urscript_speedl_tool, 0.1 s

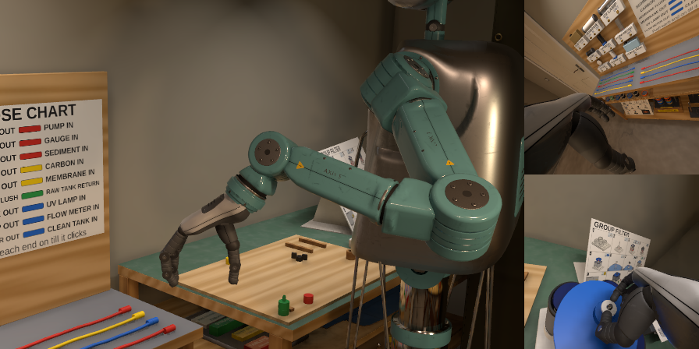R 427 450 2064, -20 98 -4, -22 0 98, 12, tips 18 27 107, 18 63 109, 6 45 65. L -79 379 1006, 0 100 -1, 100 0 8, 77, tips 15 -1 124, 24 -93 126, 7 -93 126. Base. Camera 658, 1 21 98, 100 -3 0

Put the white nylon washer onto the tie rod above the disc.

speedl(in_tool([-0.005, 0.000, 0.024, 0.00, 0.00, 0.00]), a=5) # right
rq_move(255) # right
set_thumb([0.000, 0.000, 0.000]) # right
set_index([0.000, 0.000, 0.000]) # right
set_middle([0.000, 0.000, 0.000]) # right
speedl(in_tool([0.000, 0.000, 0.000, 0.00, 0.00, 0.00]), a=5) # left
rq_move(51) # left
set_thumb([0.000, 0.000, 0.000]) # left
set_index([0.000, 0.000, 0.000]) # left
set_middle([0.000, 0.000, 0.000]) # left
set_base([0.000, 0.000, 0.00])
